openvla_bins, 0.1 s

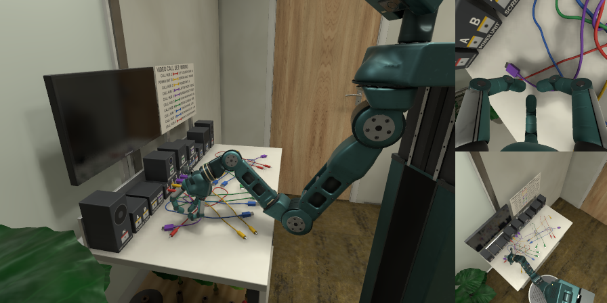R -137 210 850, -37 88 29, 92 30 25, 21, tips 0 -19 136, 16 9 136, -16 9 136. Base. Camera 535, -1 -94 -35

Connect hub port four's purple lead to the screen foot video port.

129 131 126 126 126 125 37 128 128 128 128 128 128 128 128 128 128 128 128
